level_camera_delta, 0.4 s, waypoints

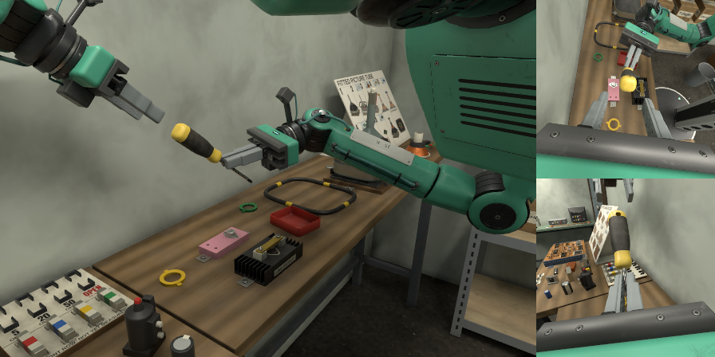R -72 223 682, -82 14 -55, -57 -12 81, 5. L -187 114 586, 56 66 50, 71 -6 -71, 50. Camera 414, 0 35 94, 100 0 0

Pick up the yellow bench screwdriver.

R501500500500500500495 L573572560501501498496
